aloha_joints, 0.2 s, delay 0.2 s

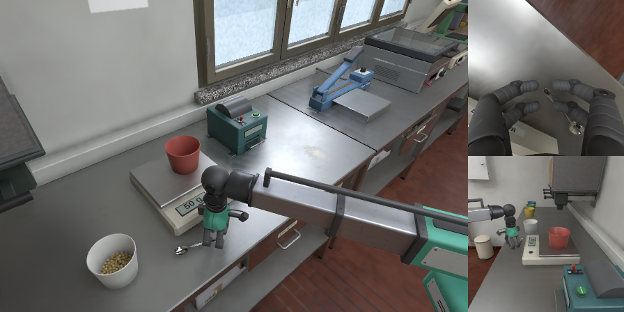R joints -74 133 169 0 -90 -99, 263 753 867, 0 0 -100, -99 13 0, 18, tips 18 -17 131, 18 17 131, -18 17 131, -18 -17 130. Torso joints 783. Camera -253 677 1618, 77 5 -63, 7 -100 2
[-1.295, 0.133, 0.169, 0.000, -1.572, -1.720, 0.14, 0.018, -0.017, 0.131, 0.018, 0.017, 0.131, -0.018, 0.017, 0.131, -0.018, -0.017, 0.130, 0.783]

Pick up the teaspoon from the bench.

[-1.297, 0.134, 0.169, 0.000, -1.572, -2.007, 0.14, 0.018, -0.018, 0.130, 0.018, 0.016, 0.130, -0.018, 0.018, 0.130, -0.018, -0.017, 0.130, 0.783]
